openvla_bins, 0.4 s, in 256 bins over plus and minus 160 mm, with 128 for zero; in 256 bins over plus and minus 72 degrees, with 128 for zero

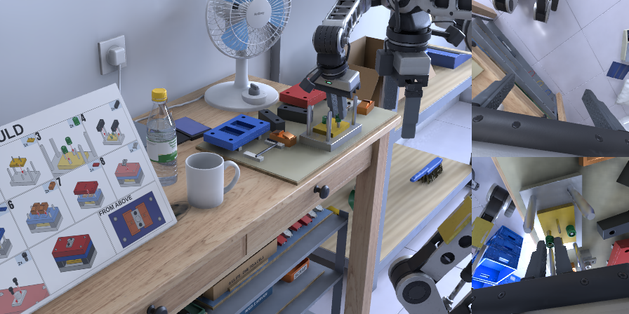R 248 -109 1686, 19 74 65, -79 -28 55, 14. L 274 -69 1171, 0 89 46, 5 45 -89, 110. Base. Camera 754, 0 -89 -46

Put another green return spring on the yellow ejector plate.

128 135 132 128 128 128 0 128 128 128 128 128 128 255 128 128 128
